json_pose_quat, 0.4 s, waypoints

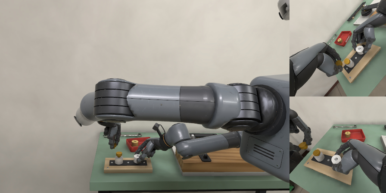R 554 200 45, 19 65 -73, 91 -40 -12, 15, tips 17 25 123, 25 68 125, 6 45 63, -14 43 57. L 595 302 114, 2 0 -100, -72 69 -1, 16, tips 17 -31 123, 25 -64 124, 6 -63 124, -14 -43 56. Base. Camera -294 729 571, 82 -52 -25, -53 -85 5
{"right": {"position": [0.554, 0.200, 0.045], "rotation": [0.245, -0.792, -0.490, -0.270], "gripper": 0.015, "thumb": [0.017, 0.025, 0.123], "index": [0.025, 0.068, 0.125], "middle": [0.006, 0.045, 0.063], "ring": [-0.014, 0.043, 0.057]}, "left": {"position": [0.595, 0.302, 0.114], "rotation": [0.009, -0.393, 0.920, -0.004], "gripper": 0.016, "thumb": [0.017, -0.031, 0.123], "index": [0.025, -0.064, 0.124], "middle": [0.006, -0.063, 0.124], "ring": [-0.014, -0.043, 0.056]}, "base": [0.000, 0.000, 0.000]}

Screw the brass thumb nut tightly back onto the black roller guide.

{"right": {"position": [0.554, 0.201, 0.042], "gripper": 0.000, "thumb": [0.019, 0.038, 0.120], "index": [0.024, 0.054, 0.121], "ring": [-0.013, 0.043, 0.057]}, "left": {"gripper": 0.001, "thumb": [0.021, -0.063, 0.109], "index": [0.024, -0.045, 0.117], "middle": [0.006, -0.047, 0.116], "ring": [-0.013, -0.043, 0.056]}}
